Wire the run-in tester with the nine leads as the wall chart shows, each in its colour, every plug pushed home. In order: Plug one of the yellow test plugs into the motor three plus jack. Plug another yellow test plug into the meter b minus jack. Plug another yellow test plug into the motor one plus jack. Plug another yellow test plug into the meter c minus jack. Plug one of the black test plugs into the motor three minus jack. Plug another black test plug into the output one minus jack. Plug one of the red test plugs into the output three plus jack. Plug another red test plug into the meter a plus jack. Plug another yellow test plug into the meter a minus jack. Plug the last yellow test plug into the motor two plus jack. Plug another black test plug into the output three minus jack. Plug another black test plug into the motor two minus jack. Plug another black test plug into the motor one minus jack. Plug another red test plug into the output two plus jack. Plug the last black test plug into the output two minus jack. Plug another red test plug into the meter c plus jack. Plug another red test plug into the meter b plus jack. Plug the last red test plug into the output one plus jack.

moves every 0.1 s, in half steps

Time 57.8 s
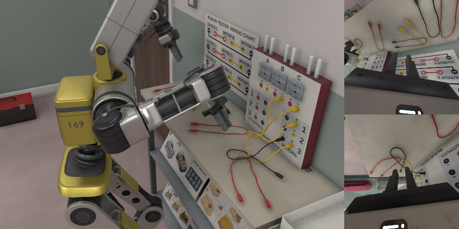C531 R549675511552577464556500583020e526604464 L507640594546588491519500598023e429637617

R523556495500488497500
R526546487
R523532487500498500500
R515520489
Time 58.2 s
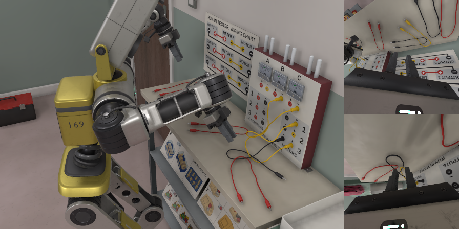C531 R554685509555577467551500586020e527609463 L507640594546588491519500598023e429637617

R506510495
R501502499
hold
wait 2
R509508498500502500500
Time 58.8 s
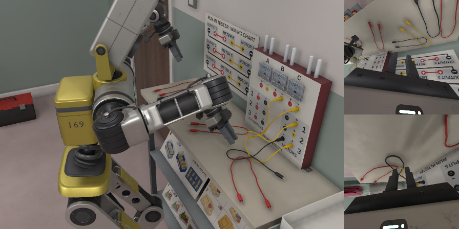C531 R555686508555577468551500586020e528610463 L507640594546588491519500598023e429637617

R519516494500502500497
R527526491500504500500
R532532487500504500500e510540488
R530532488500502500500
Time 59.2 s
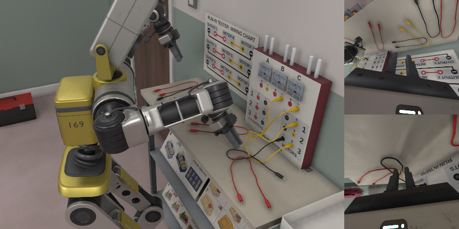C531 R561691507555577466553500585017e529615461 L507640594546588491519500598023e429637617

R526528487500502500500
R519520491
R510514493
hold
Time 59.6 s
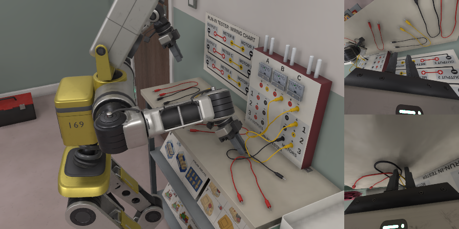C531 R565696504554577465554500584017e530619460 L507640594546588491519500598023e429637617

R500502500
hold
R500502500500500500483
hold
hold
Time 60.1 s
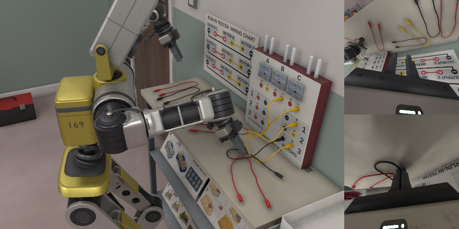C531 R565696504554576465554500584002e530620460 L507640594546588491519500598023e429637617

hold
hold
hold
R497496503
R491488505
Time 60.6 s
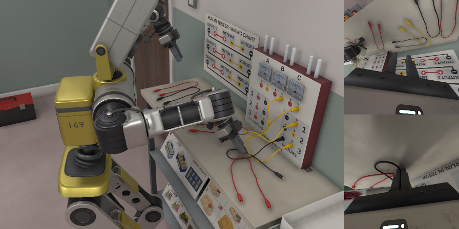C531 R565696505554577465554500584002e530619460 L507640594546588491519500598023e429637617

R484478512
R478468518500496500500
R478462526501488501500
R477460534501480501500
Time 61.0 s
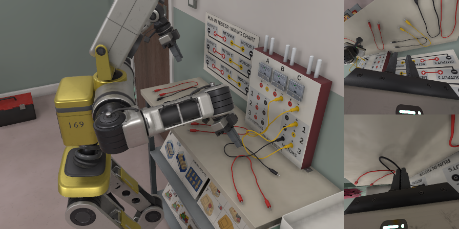C531 R560690508555577468550500587002e529616461 L507640594546588491519500598023e429637617

R478456544501470501500e493464504
R480456552501462504500e493462501
R484458553501456504500e496470496
R487460550501454504500e498472489
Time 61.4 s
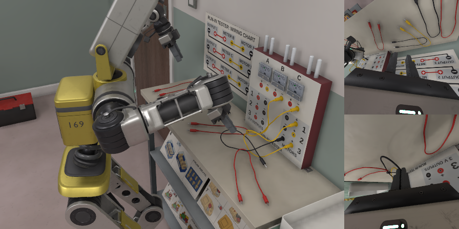C531 R556680519560579485524500597002e528608461 L507640594546588491519500598023e429637617

R492460548501452504500e499472482
R498462545500448506500e501476477
R500466541500448506500
R500468538501454504500
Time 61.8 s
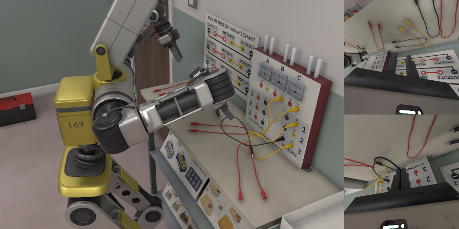C531 R555672529558581508486501599002e528603457 L507640594546588491519500598023e429637617

R500476530500464503500
R501486518500476503500
R501492510
R500498503500498500500
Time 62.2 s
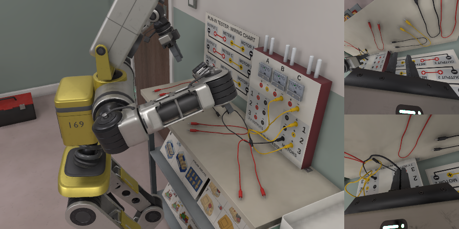C531 R555668534554582519467500594002e529603454 L507640594546588491519500598023e429637617

hold
hold
hold
hold
R497498503500490500500
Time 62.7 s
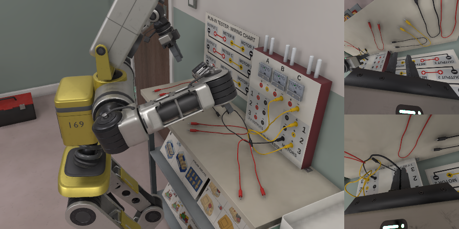C531 R555668534554582519467500594002e529603454 L507640594546588491519500598023e429637617

R494496505500480500500
R490492510500466500500
R485490514500450500500e506494462
R484488515501442501500
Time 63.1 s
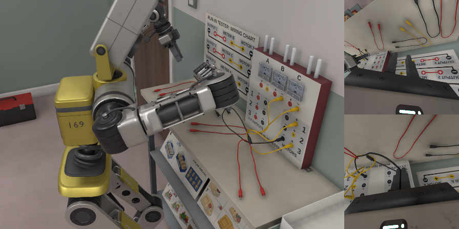C531 R552666536548582532443501582002e530602449 L507640594546588491519500598023e429637617

R482486516501442501500
R482488516500442500500
R485488516500446500500
R490490512500460500500
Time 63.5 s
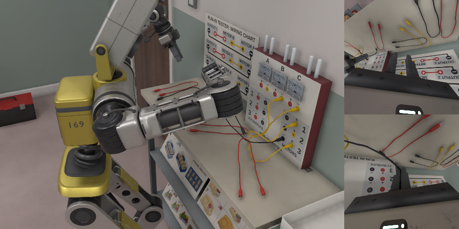C531 R549664539529582549414500551001e532605441 L507640594546588491519500598023e429637617

R493496507501474499500
R497498503501486499500
R500500500500496500500
hold
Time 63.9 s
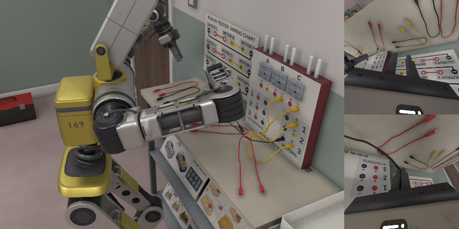C531 R548663540523582553408500540001e532607440 L507640594546588491519500598023e429637617

R499500501
hold
hold
hold
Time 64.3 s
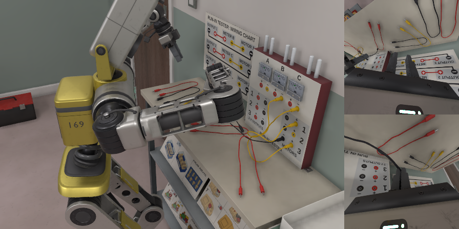C531 R548663540523582553408500540001e532607440 L507640594546588491519500598023e429637617

R500498492500502500500
R499494482500504500500e498488486
R498490469500508500500e495480474
R497488459499510501500
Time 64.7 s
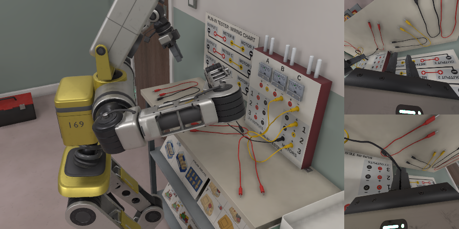C531 R547661535525582552410500544001e532604437 L507640594546588491519500598023e429637617

R495494456500510500500
R490508457500510500500
R484526463
R481542471499504501500
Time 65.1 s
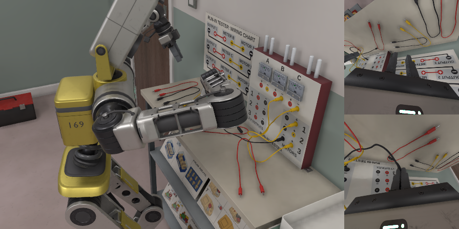C531 R545665526528582550413500549001e531604429 L507640594546588491519500598023e429637617

R478552474
R478554474500502500500e503520486
R481554477e503522489
R485556481e505528493
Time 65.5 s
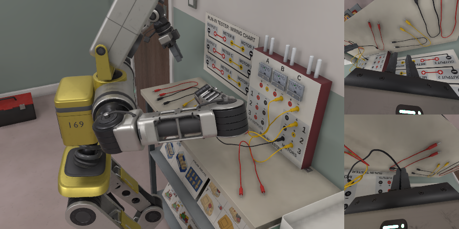C531 R541677521529582550414500551001e532608426 L507640594546588491519500598023e429637617

R491558487
R492558491
R493556493
R495550494
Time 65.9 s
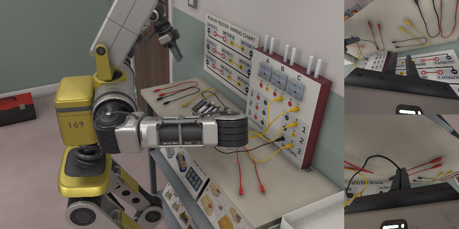C531 R539689519529582550414500550001e533617425 L507640594546588491519500598023e429637617

R497538494
R500524497500502500521
R501512499
hold
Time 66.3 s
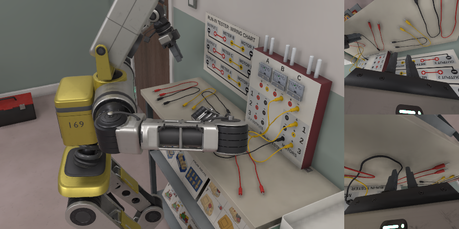C531 R539694518529582549414500551022e534622425 L507640594546588491519500598023e429637617

hold
hold
R500492500
R501482501e500478500
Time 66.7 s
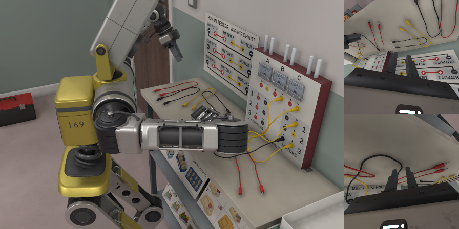C531 R539693518529582549414500551022e534621425 L507640594546588491519500598023e429637617

R506468503
R507456505
R508452503
R508452503
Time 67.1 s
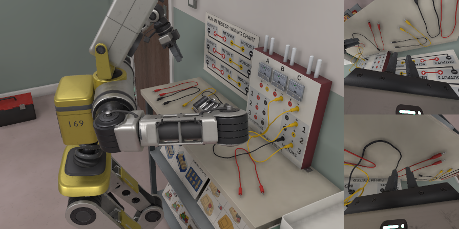C531 R540683519529582549414500551022e533614425 L507640594546588491519500598023e429637617

R504464502
R501478501
R503490500
hold
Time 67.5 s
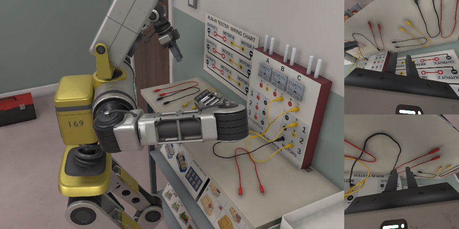C531 R541679519529582549414500551022e533611424 L507640594546588491519500598023e429637617

hold
hold
R514502509500508500500
R532506520500522500500
R554512535500538500500e506510560
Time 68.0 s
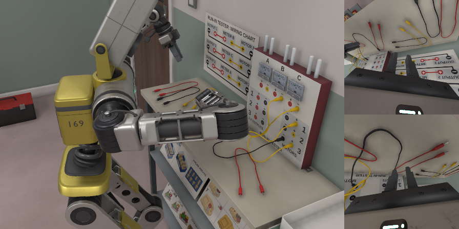C531 R545680521533582547418500558022e533612427 L507640594546588491519500598023e429637617

R575516545500552500500e505514582
R584516550499558499500e501520595
R580514548499556499500e495524597
R559512538500544500500
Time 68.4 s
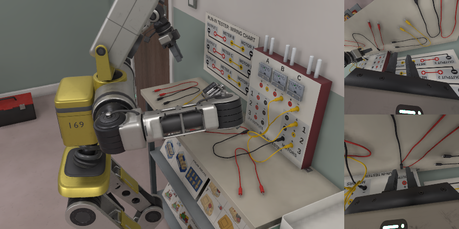C531 R562683532549582529448500586022e533616447 L507640594546588491519500598023e429637617

R539506524501528499500
R521504511501514499500
hold
R500500500
